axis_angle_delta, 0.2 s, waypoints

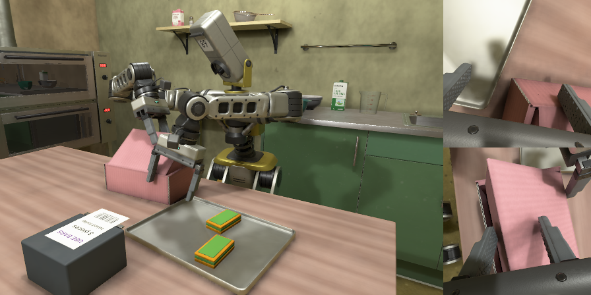R 496 -47 994, 17 44 -88, 98 -1 18, 52. L 608 56 910, 17 -24 -96, 0 -97 24, 108. Base. Camera 1175 454 1201, -88 -40 -27, -42 91 1

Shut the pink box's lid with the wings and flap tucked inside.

right position: -0.4 0.0 -1.3; rotation: -0.05 -1.00 -0.02 6.8; gripper: 5.2
left position: 0.0 0.0 -0.1; rotation: 0.45 0.17 -0.88 0.2; gripper: 10.9
base: 0.0 0.0 0.0
